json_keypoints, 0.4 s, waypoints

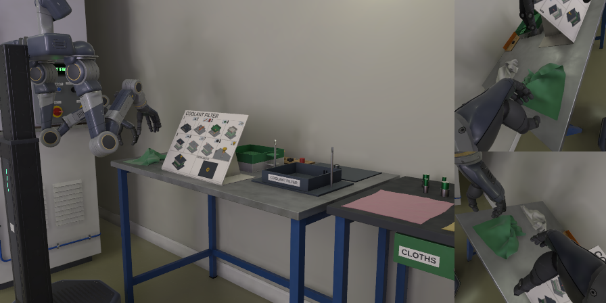R 393 -166 1033, 0 0 -100, 91 42 0, 96, tips 15 -12 123, 21 106 124, 4 106 125, -13 107 122, -28 104 102. L 406 35 955, 0 0 -100, -79 61 0, 40, tips 15 -20 124, 21 -75 126, 4 -76 125, -12 -76 122, -27 -77 109. Base. Camera -670 -1839 1270, 68 72 -17, 72 -69 -1
{"right": {"points": [392.4, -165.3, 1152.6, 340.0, -189.9, 1032.5, 445.3, -141.2, 1032.6], "thumb": [14.9, -12.0, 123.1], "index": [21.1, 105.7, 124.2], "middle": [3.9, 106.3, 125.3], "ring": [-12.5, 106.7, 121.6], "little": [-28.2, 104.4, 102.2]}, "left": {"points": [406.2, 34.3, 1075.2, 382.2, 53.1, 955.3, 429.8, 16.6, 955.1], "thumb": [15.3, -20.3, 124.0], "index": [20.9, -74.7, 125.5], "middle": [4.1, -76.0, 125.2], "ring": [-12.4, -75.9, 121.7], "little": [-27.3, -77.5, 109.0]}, "base": [0.0, 0.0, 0.000]}

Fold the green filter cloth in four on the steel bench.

{"right": {"points": [392.5, -165.2, 1152.6, 340.1, -189.8, 1032.5, 445.3, -141.1, 1032.6]}, "left": {"points": [406.0, 15.3, 1028.1, 381.8, 34.7, 908.2, 430.2, -3.3, 908.1], "thumb": [15.3, -18.4, 123.9], "index": [20.9, -75.7, 125.5], "middle": [4.1, -75.2, 125.2], "ring": [-12.4, -76.4, 121.6], "little": [-27.0, -78.0, 109.3]}}
